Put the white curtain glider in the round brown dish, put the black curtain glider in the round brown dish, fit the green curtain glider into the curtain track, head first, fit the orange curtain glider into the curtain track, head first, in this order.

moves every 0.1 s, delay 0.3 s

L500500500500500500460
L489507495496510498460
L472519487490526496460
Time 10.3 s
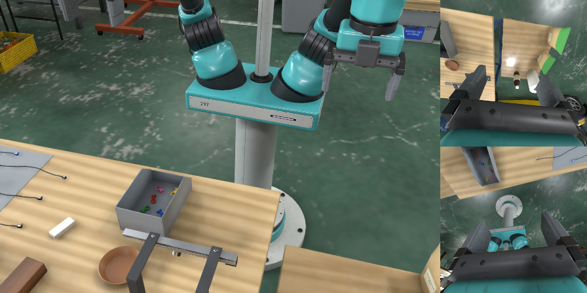C539 R433572442500600500405500531094 L555588398500600501595500469094

L461526483486535494460
L459528482485538491460
L458528481485538489460
L459527481486537487460
L457527481486537484465
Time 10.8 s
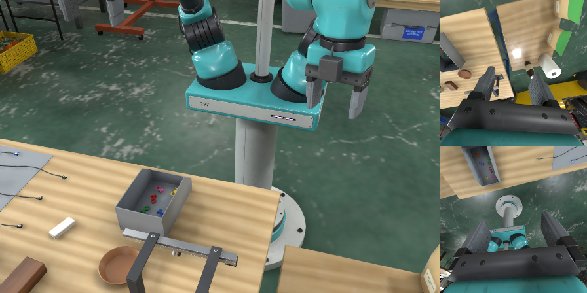C539 R433571442500600500405500531094 L543597393504599485576487436060

L457527481487536482500
L458527482487535480500
L459527482487534479500
L458526482488532477500
L456527481489532474500
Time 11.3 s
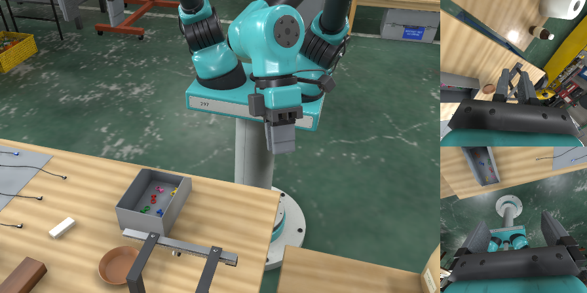C539 R433572442500600500405500531094 L520611382511589456511455411015

L458526482489529472500
L459527482489528471500
L458527482489526469500
L458526482490524468500
L459525482490522467500
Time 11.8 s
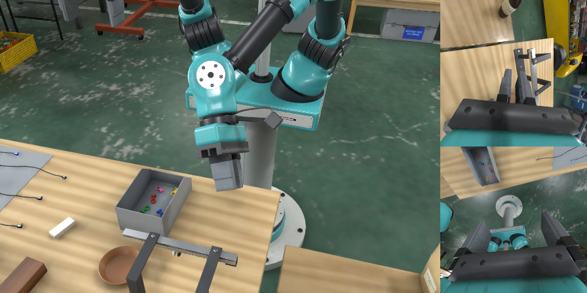C539 R433572442500600500405500531094 L498626373516571432440452436012

L459526482490521465500
L470519487493515474500
L485509494496507487500
hold
hold
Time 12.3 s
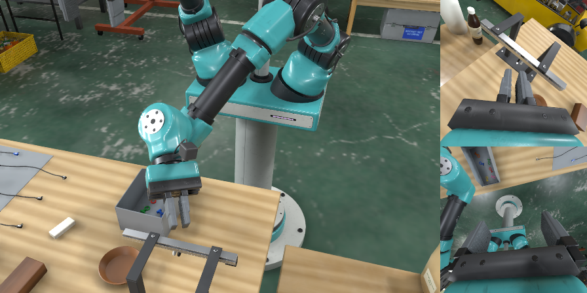C539 R433572442500600500405500531094 L476640363519547414403494475012

hold
L500501499
L502504494
L504508488
L504509485
L504508486
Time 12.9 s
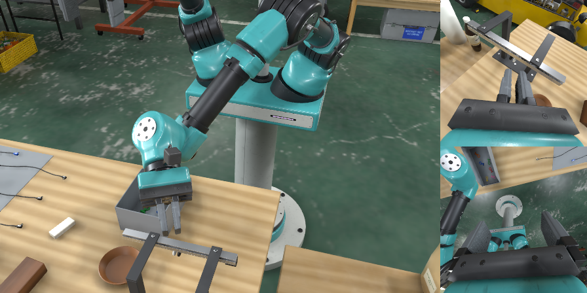C539 R433572442500600500405500531094 L474641362519544412402500478012

L502505490
L499502493
hold
L499500498
L498499500500502500500
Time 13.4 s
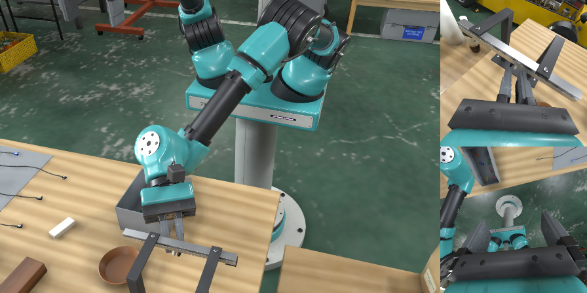C539 R433572442500600500405500531094 L476645356519544412402500478012

L497500501500504500500
L497500501500509500500
L497500500500514500500
L499500499500519500500
L500501498501521500500
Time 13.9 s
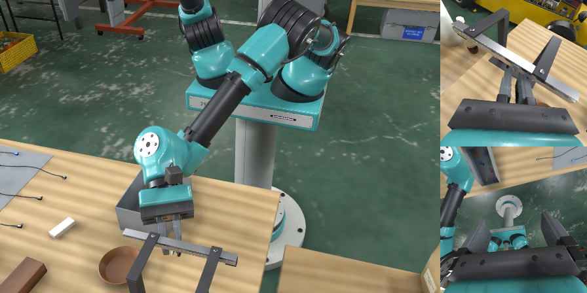C539 R433572442500600500405500531094 L475644355517544412402500481012

L502501496500523500500
L500501497500521500500
L501501499500513500500
L500500500
hold
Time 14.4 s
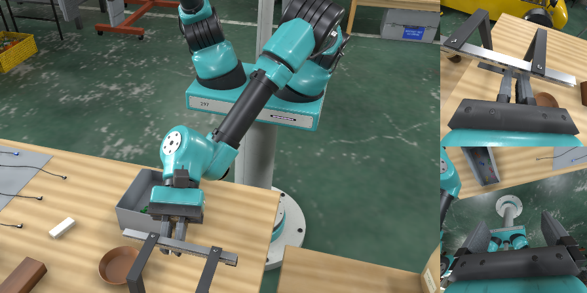C539 R433572442500600499405500531094 L474644354487544411401500515012

hold
hold
L500500500500501500488
hold
hold
